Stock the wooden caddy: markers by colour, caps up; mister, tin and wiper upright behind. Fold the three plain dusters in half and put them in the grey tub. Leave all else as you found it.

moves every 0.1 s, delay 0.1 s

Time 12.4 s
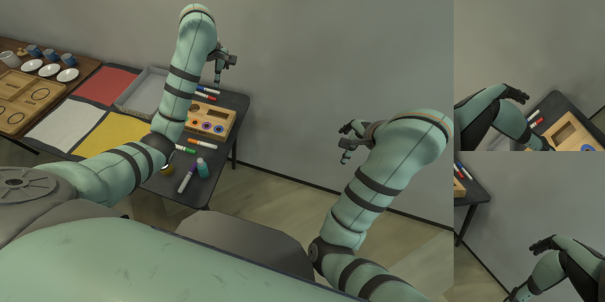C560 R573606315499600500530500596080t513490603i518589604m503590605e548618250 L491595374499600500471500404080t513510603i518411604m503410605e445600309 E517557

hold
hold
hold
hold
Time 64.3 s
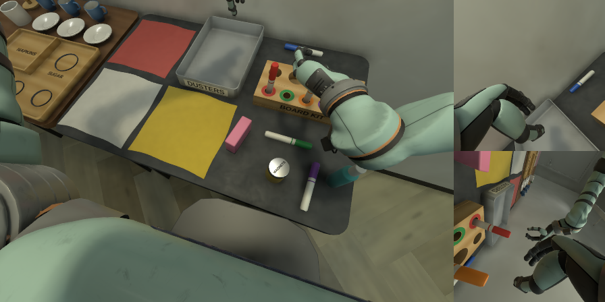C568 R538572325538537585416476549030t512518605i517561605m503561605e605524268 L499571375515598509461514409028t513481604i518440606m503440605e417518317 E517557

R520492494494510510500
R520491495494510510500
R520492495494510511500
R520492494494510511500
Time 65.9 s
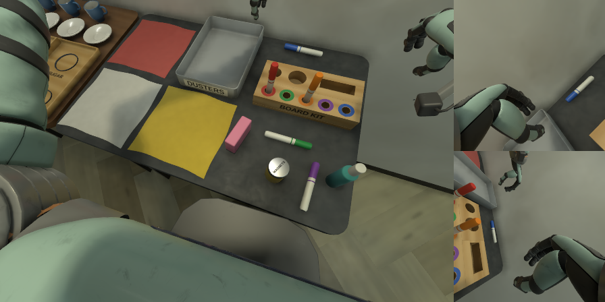C568 R575562316533588535484469594030t512518605i517561605m503561605e621514233 L513576379514598511461515409028t513481604i518440606m504441605e431522322 E517557

R521493494494511511500 L520506504502500500500
R520493494494510510500 L518506504
R520492494494510510500 L516506504502500500500
R520492495494509510500 L515505503
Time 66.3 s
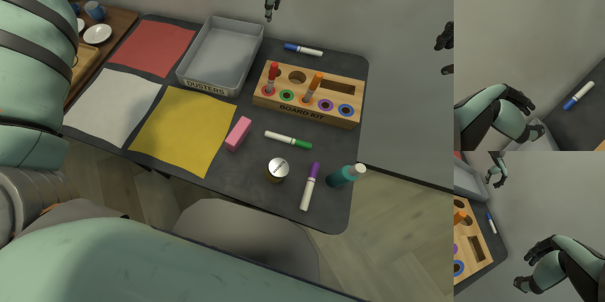C568 R585560313521596520507478597030t512518605i517561605m503561605e622513225 L523580382513598512461517409028t513481604i518440606m504441605e441525323 E517557

R520493495494509510500 L514504503
R518493495495509509500 L513503503501500500500
R516494496495508508500 L512503502
R514495496496507507500 L510503502501500500500
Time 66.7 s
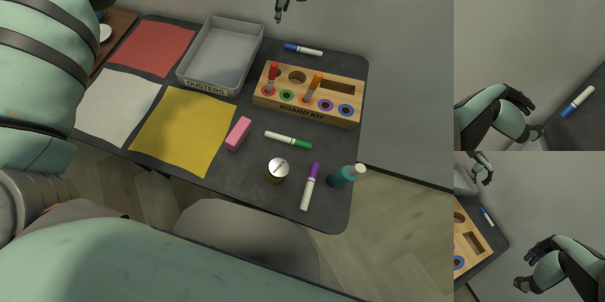C568 R592558311509599511521487597030t512518605i517561605m503561605e623513220 L529582383513598514461518410028t513481604i518440606m504441605e448528323 E517557

R512495496496506506500 L509503502
R510495497497505505500 L507502501501500500500
R508495497498505505500 L506501501
R507496497498504504500 L505500501501500500500
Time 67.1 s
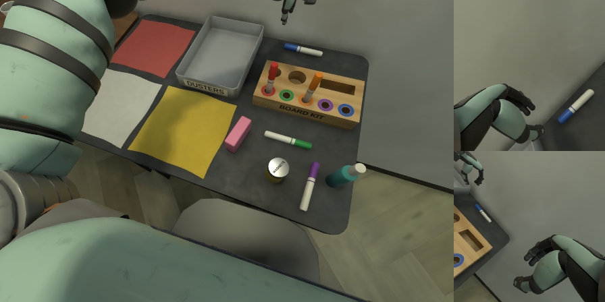C568 R599556309499600504532497595030t512518605i517561605m503561605e623514217 L534585385512598514461518410028t513481604i518440606m504441605e453531323 E517557

R506497498498503503500 L504500500
hold
L499499499
hold
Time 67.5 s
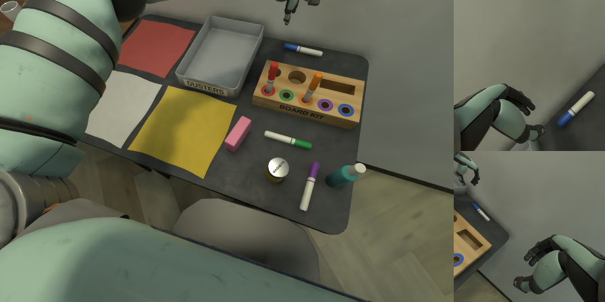C568 R601556309495600502535500594030t512518605i517561605m503561605e623514216 L536585385512598515461519410028t513481604i518440606m504441605e456532323 E517557

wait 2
R499498499
L498498499
R498497500
L498498499
R498498499
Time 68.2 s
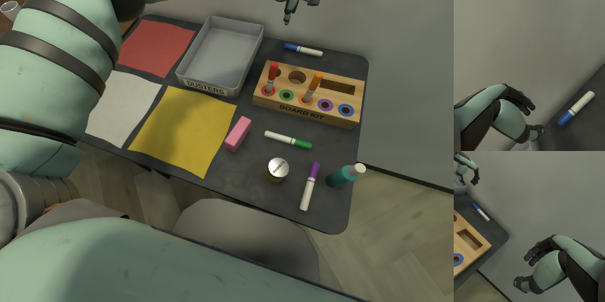C568 R601555309495600502535500594030t512518605i517561605m503561605e623514217 L536585385512598515461519410028t513481604i518440606m504441605e456532323 E517557

hold
hold
R499502500e501504505 L499502499e500512502
R499510501499500500500e504519508 L499511499e496536507
R499518501e507533509 L499520500e493555510
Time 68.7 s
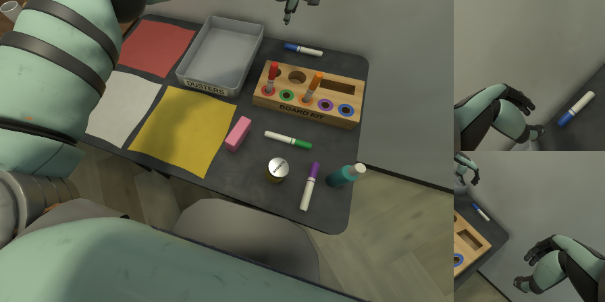C568 R601556309495600502535500594030t512518605i517561605m503561605e623514217 L536585385512598515461519410028t513481604i518440606m504441605e456533323 E517557

R499520501e507538508 L498522502e494561510
R499514500e506534506 L498514501e497556508
R498503497e504524504 L498502498e501544503
R497496495501500500500e502511503 L497494497e503526499
